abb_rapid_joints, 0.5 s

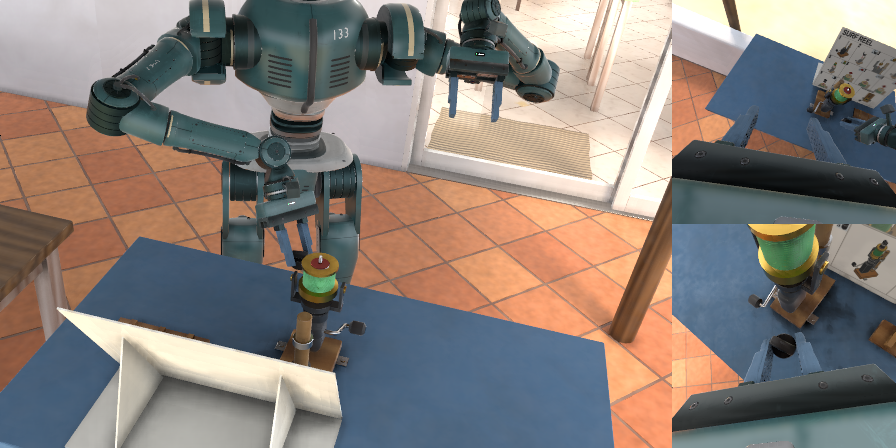R joints 85 35 -108 120 -139 63 78, 451 -56 153, 52 22 -83, 39 -92 0, 32. L joints 59 71 -17 137 -98 94 41, 399 267 435, 69 -18 -70, -25 -97 -1, 68. Torso joints 482. Base. Camera 1524 -261 970, -81 20 -56, 19 98 9
T_ROB_R: MoveAbsJ [85.1,34.6,-107.5,120.3,-138.9,63.4,78.1], vmax, fine, tool0;
T_ROB_R: g_MoveTo 31.5;
T_ROB_L: MoveAbsJ [58.8,70.6,-17.0,137.1,-98.1,94.3,41.1], vmax, fine, tool0;
T_ROB_L: g_MoveTo 68.3;
Set_torso [482.4];
Set_base [0.0,0.0,0.0];

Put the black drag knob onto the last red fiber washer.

T_ROB_R: MoveAbsJ [96.9,34.8,-99.2,115.2,-118.5,65.8,65.8], vmax, fine, tool0;
T_ROB_R: g_MoveTo 0.0;
T_ROB_L: MoveAbsJ [58.9,70.5,-17.0,137.0,-98.1,94.4,41.1], vmax, fine, tool0;
Set_base [0.0,0.1,0.0];
